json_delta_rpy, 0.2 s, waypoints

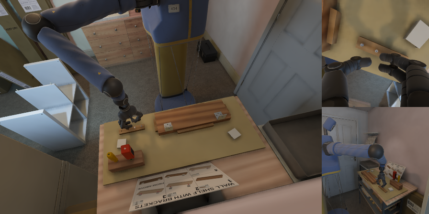R 616 -467 64, 0 1 -100, 31 -95 -1, 17, tips 0 -21 159, 15 19 160, -15 19 160. Camera 1126 -333 914, -57 7 -82, 23 97 -7

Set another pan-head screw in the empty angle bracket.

{"arm": {"position": {"x": 1.9, "y": -1.9, "z": -7.8}, "rotation": {"roll": -0.2, "pitch": -0.1, "yaw": 0.0}, "grip": 0.12, "thumb": {"thumb_x": 0.0, "thumb_y": 0.2, "thumb_z": -0.1}, "index": {"index_x": 0.0, "index_y": 0.1, "index_z": -0.1}, "middle": {"middle_x": 0.0, "middle_y": 0.0, "middle_z": 0.3}}}
